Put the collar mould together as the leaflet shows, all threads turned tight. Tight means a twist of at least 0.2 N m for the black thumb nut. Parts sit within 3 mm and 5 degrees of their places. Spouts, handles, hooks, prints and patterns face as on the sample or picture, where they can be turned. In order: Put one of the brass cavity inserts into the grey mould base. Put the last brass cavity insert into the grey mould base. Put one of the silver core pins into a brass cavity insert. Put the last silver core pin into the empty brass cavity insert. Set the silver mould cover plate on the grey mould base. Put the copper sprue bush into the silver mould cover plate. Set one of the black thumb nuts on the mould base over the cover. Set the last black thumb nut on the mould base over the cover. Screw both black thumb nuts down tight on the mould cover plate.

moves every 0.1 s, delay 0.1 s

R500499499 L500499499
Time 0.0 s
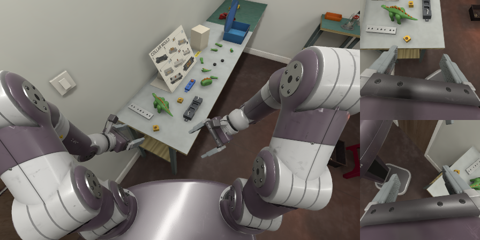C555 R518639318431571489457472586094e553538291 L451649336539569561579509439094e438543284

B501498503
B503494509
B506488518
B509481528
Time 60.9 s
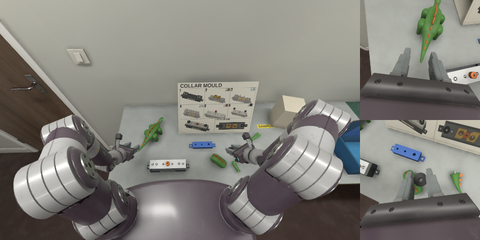C555 R565692336466575556585499553028e585579303 L438697345522571567595499470042e430588299

R444499492500488501500e466502520
R445499493500488501500
R445500492500488500500
R445500492501487500500
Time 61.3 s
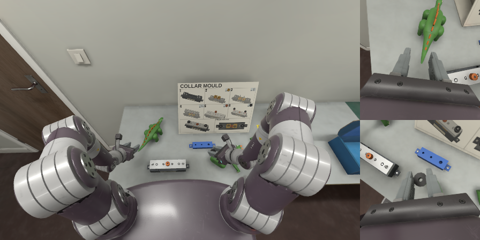C555 R541692334456575549574500567028e569580310 L438697345521570568596500471042e430588299

R445499491501487501500e450501500
R446499492500488501500e450499488 Le493499512
R447499492500488501500e454499483
R445499492500488501500
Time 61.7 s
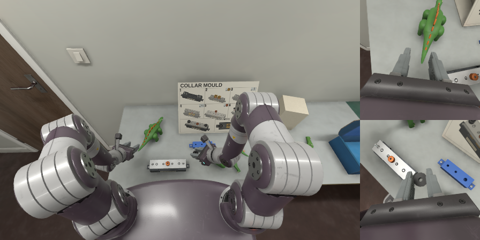C555 R517691332448575541561499579028e548579311 L438696345521570568596500471042e429587301

R446499492500488501500
R446499493500487500500
R447500493500488500500
R449504493500488501500
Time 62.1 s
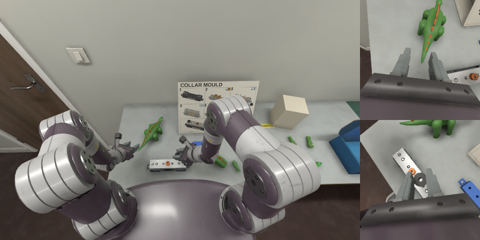C555 R493690329442575530545499589028e529578306 L438696345521570568596500471042e428586302

R452512493500489501500
R462520495500491501500
R476527496500494501500
R489526497
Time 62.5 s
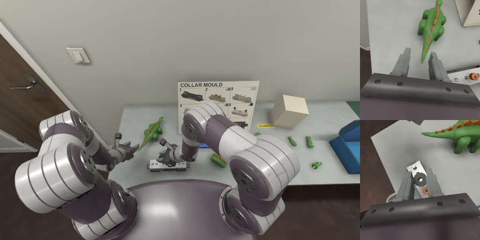C555 R473696327438575521531499595028e516584305 L438696345521570568596500471042e429586302

R497519498
R500511499
R501504499
hold
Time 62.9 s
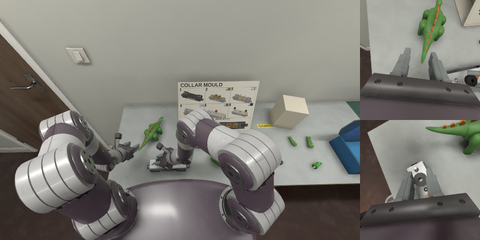C555 R470705326437575519529500596028e513593307 L438696345521570568596500471042e429586301

hold
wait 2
R502499500 L502499499
hold
L502499499
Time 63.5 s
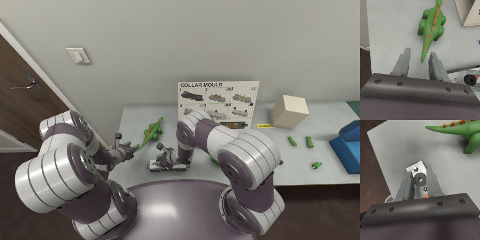C555 R470705326437575520529500596028e513593307 L438696345521570568596500471042e429586301

R501500499
hold
R499499499
R490500498
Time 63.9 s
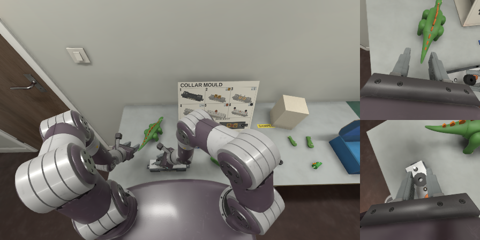C555 R470705326437575520529500596028e513593307 L439696345521570568596500471042e429586302

R480501497
R478501497
R482501498501500500500
R491506499
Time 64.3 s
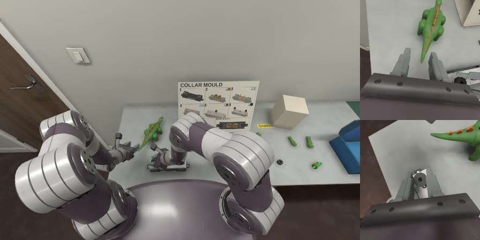C555 R462706326437575520529499596028e509594305 L439696345521570568596500471042e429586302

R499511499
R501512499
R502511499
R502506499
